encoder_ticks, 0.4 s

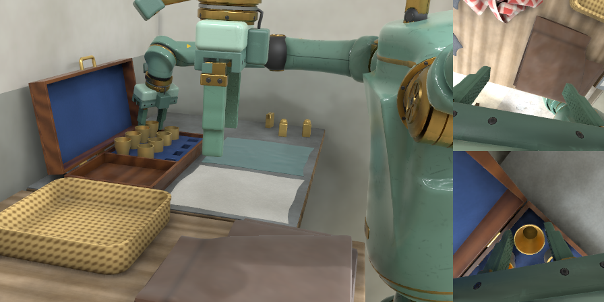R joints 101 38 -89 59 -137 97 -146, 697 -378 48, 21 -21 -95, -66 -75 2, 47. L joints 20 129 7 115 162 -101 55, 396 386 259, 0 0 -100, 0 -100 0, 110. Torso joints 200. Base. Camera 317 954 411, 12 -95 -29, -99 -14 5
3201,2481,1032,2722,489,3148,392,47,2276,3516,2129,3360,3890,894,2678,110,200,0,0,2048

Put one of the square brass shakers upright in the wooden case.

3219,2492,1027,2742,490,3168,389,47,2277,3516,2128,3361,3890,894,2678,110,200,0,0,2048
